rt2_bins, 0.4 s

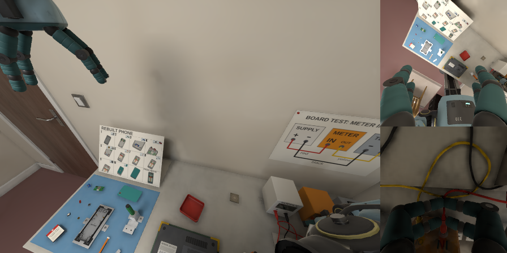R 88 -591 845, -4 -7 -100, 52 85 -8, 0, tips 19 -5 107, 19 6 107, -19 10 108, -19 -11 108. L 471 121 1464, 0 0 -100, 0 -100 0, 112, tips 19 66 131, 19 -66 131, -19 -66 131, -19 66 131. Base. Camera 132 -30 1543, 75 -27 -61, -34 -94 0

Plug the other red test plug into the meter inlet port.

0 133 125 128 128 128 128 254 128 128 128 128 128 128 128 128 128 128 128 128 127 128 128 128 128 128 0 128 128 128 128 128 128 128 128 128 128 128 128 128 128 128
